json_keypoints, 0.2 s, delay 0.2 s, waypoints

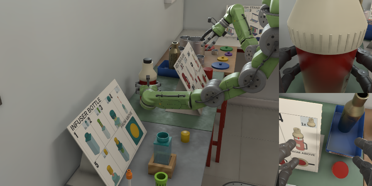R 437 -457 254, 63 12 -77, 23 -97 4, 99, tips 18 -58 146, 18 58 147, -18 58 147, -18 -58 146. L 667 -63 109, 36 -91 -18, -93 -37 0, 84, tips 19 51 147, 18 -49 146, -18 -49 147, -18 50 146. Base. Camera 158 1351 815, 33 -83 -45, -93 -36 -2
{"right": {"points": [361.4, -471.2, 346.3, 423.0, -399.0, 251.7, 450.2, -515.0, 256.1], "thumb": [18.3, -57.7, 146.4], "index": [18.4, 57.5, 146.8], "middle": [-18.4, 58.0, 146.7], "ring": [-18.4, -58.0, 146.4]}, "left": {"points": [623.8, 46.3, 130.4, 619.2, -82.6, 109.1, 715.7, -44.3, 109.4], "thumb": [19.1, 50.9, 146.6], "index": [18.4, -48.9, 146.4], "middle": [-18.4, -48.7, 146.6], "ring": [-18.4, 50.1, 146.2]}, "base": [0.0, 0.0, 0.000]}

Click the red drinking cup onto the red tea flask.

{"right": {"points": [275.4, -545.3, 240.1, 345.4, -471.2, 152.9, 369.5, -588.9, 154.9], "thumb": [18.2, -58.4, 146.3], "index": [18.4, 57.9, 146.7], "middle": [-18.4, 58.4, 146.7], "ring": [-18.4, -58.4, 146.3]}, "left": {"points": [622.1, 46.3, 128.4, 625.7, -80.0, 107.6, 708.1, -46.2, 107.6], "thumb": [18.5, 7.0, 138.4], "index": [16.4, 8.1, 125.4], "middle": [-20.4, 11.3, 125.6], "ring": [-20.4, -10.9, 126.2]}, "base": [0.0, -0.6, -0.001]}
